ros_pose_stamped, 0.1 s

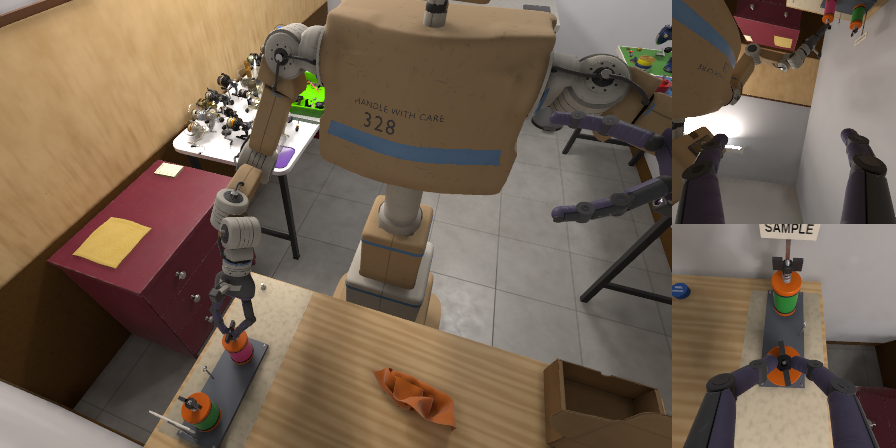R 469 -284 147, 56 0 -83, 0 -100 0, 13, tips 0 -15 145, 0 15 146. L 303 208 622, 1 -98 -21, 98 6 -21, 126, tips 0 75 146, 0 -74 147. Base. Camera 699 65 886, -62 -23 -75, -33 94 -2
right_pose: {position: {x: 0.4690, y: -0.2841, z: 0.1475}, orientation: {x: 0.957, y: 0.001, z: 0.291, w: 0.001}}
right_gripper: {position: 0.0132}
right_thumb: {thumb_x: 0.0000, thumb_y: -0.0150, thumb_z: 0.1450}
right_index: {index_x: 0.0000, index_y: 0.0148, index_z: 0.1459}
left_pose: {position: {x: 0.3027, y: 0.2077, z: 0.6224}, orientation: {x: 0.483, y: 0.610, z: -0.487, w: 0.396}}
left_gripper: {position: 0.1261}
left_thumb: {thumb_x: 0.0000, thumb_y: 0.0746, thumb_z: 0.1460}
left_index: {index_x: 0.0000, index_y: -0.0741, index_z: 0.1465}
base: {forward: 0.0000, left: 0.0000, turn_left: 0.000}

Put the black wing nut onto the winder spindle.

right_pose: {position: {x: 0.4691, y: -0.2839, z: 0.1471}, orientation: {x: 0.955, y: -0.053, z: 0.290, w: 0.018}}
right_gripper: {position: 0.0000}
right_thumb: {thumb_x: 0.0000, thumb_y: 0.0045, thumb_z: 0.1361}
right_index: {index_x: 0.0000, index_y: -0.0146, index_z: 0.1302}
left_pose: {position: {x: 0.3029, y: 0.2080, z: 0.6223}, orientation: {x: 0.483, y: 0.611, z: -0.487, w: 0.396}}
